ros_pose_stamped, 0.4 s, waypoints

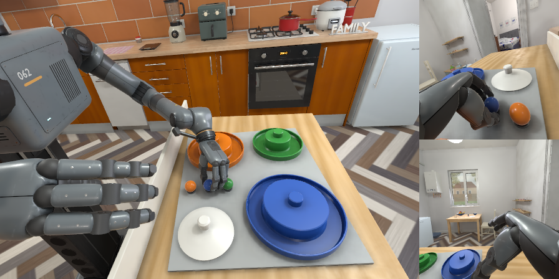R 427 -355 348, 54 54 -64, 84 -37 40, 96, tips 17 -13 122, 29 106 123, 6 107 125, -18 107 121. L 511 -82 32, -16 -42 -89, -65 73 -23, 31, tips 17 -19 124, 26 -69 125, 6 -64 125, -13 -40 66. Camera 565 -531 531, -7 81 -59, 99 1 -10
right_pose: {position: {x: 0.4270, y: -0.3554, z: 0.3480}, orientation: {x: -0.714, y: -0.559, z: -0.420, w: 0.050}}
right_gripper: {position: 0.0960}
right_thumb: {thumb_x: 0.0168, thumb_y: -0.0127, thumb_z: 0.1219}
right_index: {index_x: 0.0291, index_y: 0.1060, index_z: 0.1235}
right_middle: {middle_x: 0.0056, middle_y: 0.1070, middle_z: 0.1246}
right_ring: {ring_x: -0.0180, ring_y: 0.1068, ring_z: 0.1211}
left_pose: {position: {x: 0.5109, y: -0.0817, z: 0.0324}, orientation: {x: 0.326, y: -0.917, z: 0.176, w: 0.147}}
left_gripper: {position: 0.0314}
left_thumb: {thumb_x: 0.0171, thumb_y: -0.0187, thumb_z: 0.1240}
left_index: {index_x: 0.0255, index_y: -0.0689, index_z: 0.1250}
left_middle: {middle_x: 0.0056, middle_y: -0.0643, middle_z: 0.1251}
left_ring: {ring_x: -0.0131, ring_y: -0.0403, ring_z: 0.0663}

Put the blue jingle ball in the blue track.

right_pose: {position: {x: 0.4269, y: -0.3554, z: 0.3481}, orientation: {x: -0.714, y: -0.559, z: -0.420, w: 0.050}}
left_pose: {position: {x: 0.5176, y: -0.0812, z: 0.0612}, orientation: {x: 0.338, y: -0.913, z: 0.178, w: 0.145}}
left_gripper: {position: 0.0141}
left_thumb: {thumb_x: 0.0177, thumb_y: -0.0315, thumb_z: 0.1218}
left_index: {index_x: 0.0249, index_y: -0.0621, index_z: 0.1238}
left_middle: {middle_x: 0.0056, middle_y: -0.0608, middle_z: 0.1227}
left_ring: {ring_x: -0.0132, ring_y: -0.0404, ring_z: 0.0622}
